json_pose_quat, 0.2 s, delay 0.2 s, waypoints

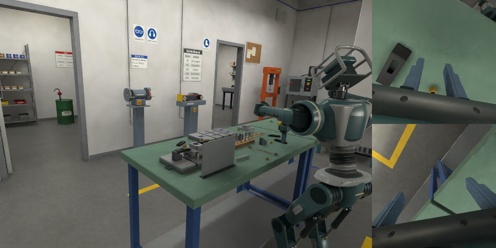R 318 -360 195, 0 0 -100, 34 94 0, 110. L 421 -67 39, 0 0 -100, -53 85 0, 36. Base. Camera -741 1173 502, 91 -35 -23, -36 -93 3
{"right": {"position": [0.318, -0.360, 0.195], "rotation": [0.001, -0.175, -0.985, 0.000], "gripper": 0.110}, "left": {"position": [0.421, -0.067, 0.039], "rotation": [0.003, -0.278, 0.961, 0.000], "gripper": 0.036}, "base": [0.000, 0.000, 0.000]}

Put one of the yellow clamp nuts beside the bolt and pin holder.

{"right": {"position": [0.318, -0.360, 0.194], "rotation": [0.002, -0.175, -0.985, -0.005]}, "left": {"position": [0.467, -0.031, 0.038], "rotation": [-0.001, -0.344, 0.939, 0.001]}}
